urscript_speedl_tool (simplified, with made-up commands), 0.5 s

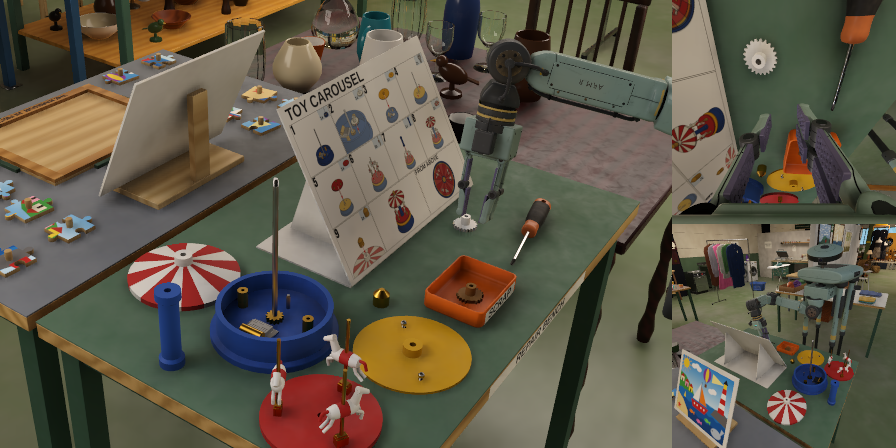R 264 759 1305, -13 96 -25, 88 0 -47, 31. Base. Camera 835, 2 52 85, 100 -4 0

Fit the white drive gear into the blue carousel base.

speedl(in_tool([0.109, -0.053, -0.024, 0.01, 0.00, 0.01]), a=5)
rq_move(190)
set_base([0.000, 0.000, 0.000])
